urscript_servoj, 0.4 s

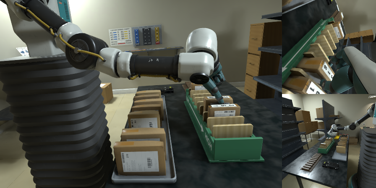R joints 44 18 42 -124 73 58, 640 -214 875, 49 -2 -87, 0 100 -2, 22, tips 16 22 124, 15 72 125, 6 45 63, -10 43 56, -22 42 51. Torso joints 381. Base. Camera 440 -790 1093, -9 95 -31, 99 7 -9
servoj([0.7689, 0.3062, 0.7319, -2.1566, 1.2728, 1.0152])
rq_move(198)
set_thumb([0.016, 0.022, 0.124])
set_index([0.015, 0.072, 0.125])
set_middle([0.006, 0.045, 0.063])
set_ring([-0.010, 0.043, 0.056])
set_little([-0.022, 0.042, 0.051])
set_torso([0.381])
set_base([0.000, 0.000, 0.0000])

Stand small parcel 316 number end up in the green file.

servoj([0.7547, 0.3046, 0.7376, -2.1512, 1.2562, 1.0014])
rq_move(184)
set_thumb([0.015, 0.018, 0.125])
set_index([0.015, 0.076, 0.126])
set_ring([-0.011, 0.042, 0.056])
set_little([-0.021, 0.042, 0.051])
set_base([0.000, 0.000, -0.0001])
